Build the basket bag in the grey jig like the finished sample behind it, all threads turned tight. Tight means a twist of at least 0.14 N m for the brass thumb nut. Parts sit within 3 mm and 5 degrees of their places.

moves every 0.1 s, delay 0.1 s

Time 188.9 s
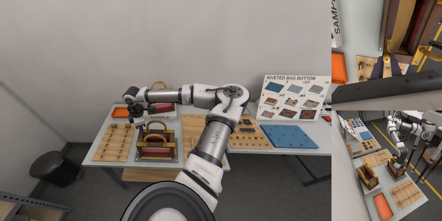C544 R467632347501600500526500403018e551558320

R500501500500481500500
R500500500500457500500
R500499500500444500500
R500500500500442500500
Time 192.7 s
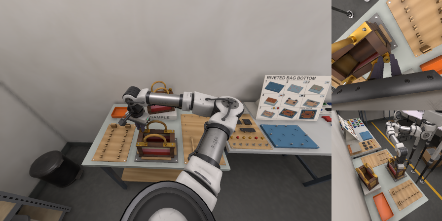C544 R467632347501600500413501549018e553570321

R500501500501558500500
R500501500500559500500e500499500
R500501500500559501500
R500501500501558500500
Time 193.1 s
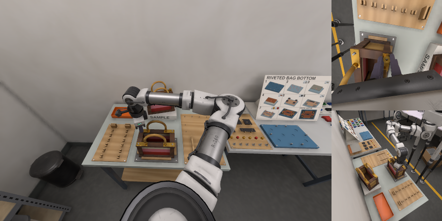C544 R467632347501600500476500597018e552568321

R500501500501558500500
R500501500500558500500
R500501500500556500500
R500501499500545500500
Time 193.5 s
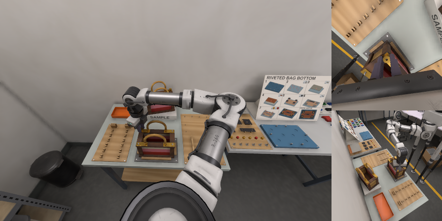C544 R467632347501600500563499578018e552565321

R500501499500533500500e500500500
R500501499500525500500
R500501500500524500500
R500501500500524500500
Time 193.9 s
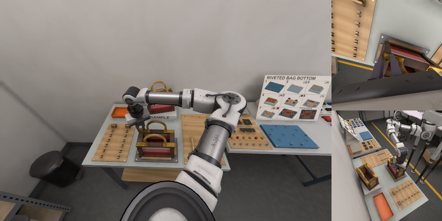C544 R467632347501600500589499545018e552565321

R500501500500523500500
R500501500500517500500
R500501499500512500500
R500501499500509500500
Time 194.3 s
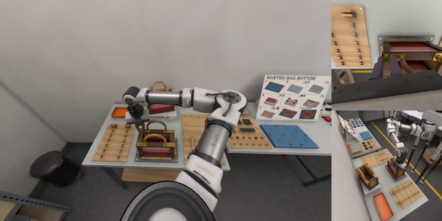C544 R467632347501600500599499517018e552564321

R500500500500497500500
hold
hold
hold
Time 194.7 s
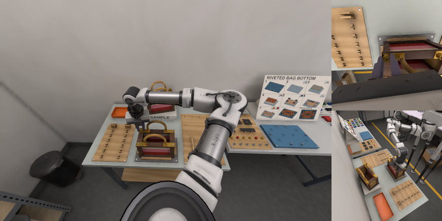C544 R467632347501600500599499516018e552564320

hold
R500500500500499500510
R500500500500499500508
hold
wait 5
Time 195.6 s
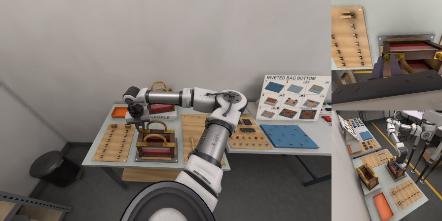C544 R467632347501600500599499516025e552564321

hold
hold
R500488500
R500473500
R500457500
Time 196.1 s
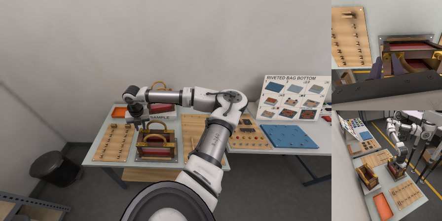C544 R467627347501600500599499517026e552561320

R502449499500499500508
R512451497500494500500
R525461493500488500500
R540479488499480500500
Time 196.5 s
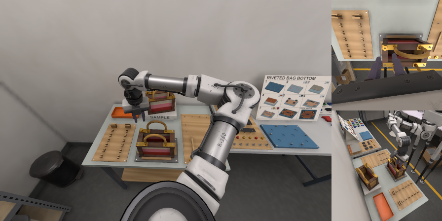C544 R470610346501600500598499522034e554554317

R551493485499474500500e541512466
R557500484500472500500e544520460
R557501484500472500500e541521457
R557502483500472499500e537522455
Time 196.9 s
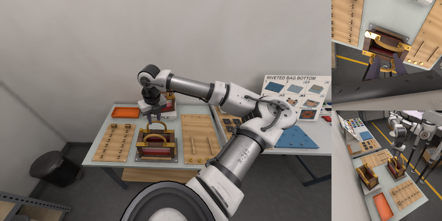C544 R493606339500600500581500558034e573559299

R556505484500472499500e534513449
R554514485500473500500e529509446
R552522485499474500500e525514447
R548531486499475499500
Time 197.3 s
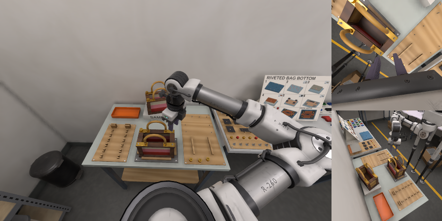C544 R516612333500600500553500584034e586565278

R545537487500477499500
R543540488500478500500
R543539488500478500500
R542539488500478500500
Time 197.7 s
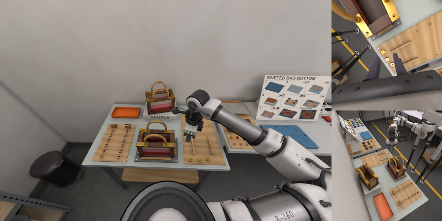C544 R532625328500600500528500596034e591575263

R542540488500479499500
R542540488500479499500
R542539488500479500500
R540537488500479500500
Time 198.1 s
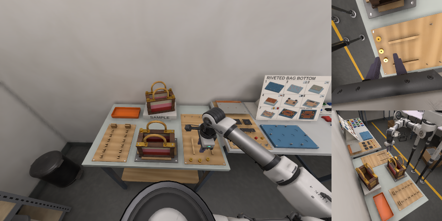C544 R549642323500600500498500600034e592585246

R535534489500480500500
R523529493500487499500
R513523497e498510492
R504514499e499509496
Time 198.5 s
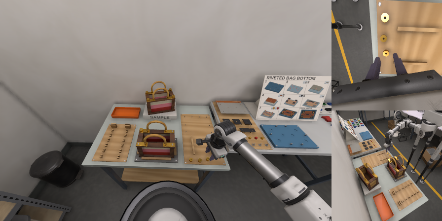C544 R561655319500600500476500597034e591589235

hold
R500500500
hold
hold
R500502500500497500500
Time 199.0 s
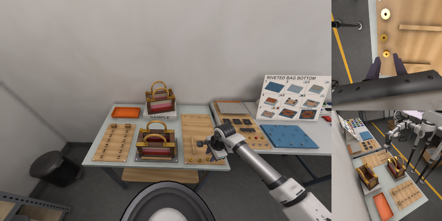C544 R562657319500600500476500597034e590591234

R500504500500493500500
R499507500500490500500
R499510499500490500500
R499514499500493500500
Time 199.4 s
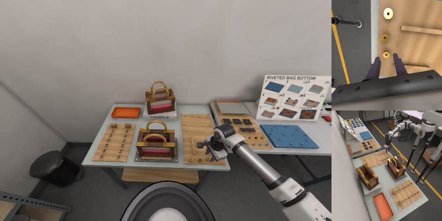C544 R561658319500600500468500595034e590591234

R500515500
R500510500
R500504500
hold
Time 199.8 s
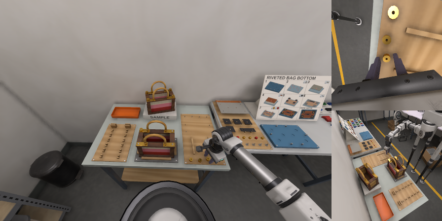C544 R561664319500600500462500593034e590593235

R500500500500500500466
hold
hold
hold
hold
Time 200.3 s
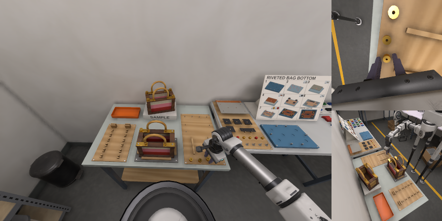C544 R561664319500600500462500593019e590593235

hold
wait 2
R499489500
R495476501500498500500
R484466501500490500500e503485506
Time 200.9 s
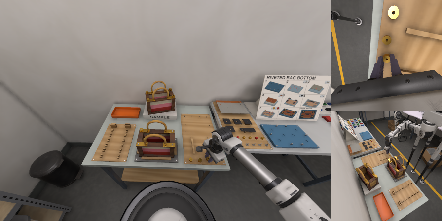C544 R561661319501600500462500593018e590590235

R472462502500480500500e503484514
R464460502500474500500
R461459503500473500500
R461460503499472500500
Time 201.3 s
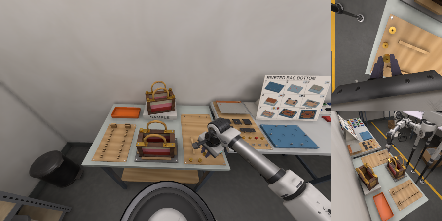C544 R550646320501600500438500579018e592583242

R460460503499472501500
R460460503499473501500
R460459503500473500500
R460460503500473500500
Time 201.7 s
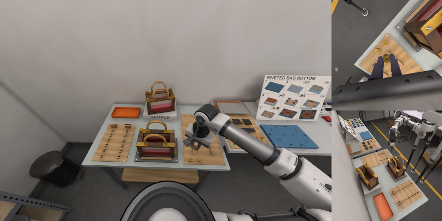C544 R533629321501600500413501549018e592574255

R461460502500472501500
R461460503500472501500
R460461503500472500500
R455470503500470500500
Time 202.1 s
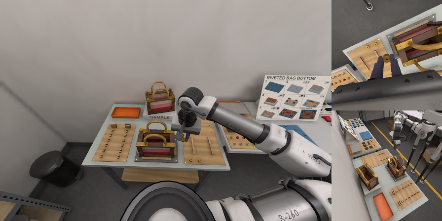C544 R517612322500600500401500512018e588565271

R451481503499467500500
R447492504499464500500
R445497505500462501500
R444500505500461501500
